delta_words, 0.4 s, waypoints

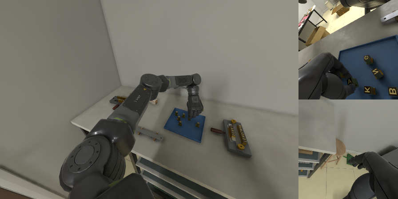R 457 263 -246, 0 100 0, 82 0 57, 96, tips 15 -12 123, 21 106 124, 4 106 125, -13 107 122, -28 104 102. L 224 458 451, 0 100 0, 4 0 100, 2, tips 15 -34 124, 16 -58 125, 6 -44 69, -10 -41 61, -21 -40 55. Base. Head 56 32. Camera 503, -4 57 82, 100 7 0

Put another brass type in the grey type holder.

R right 0 L left 28 up 42 away 12 ccw 9 close 2t501486495i502513495m500500497r500500497l500500498 B500500500
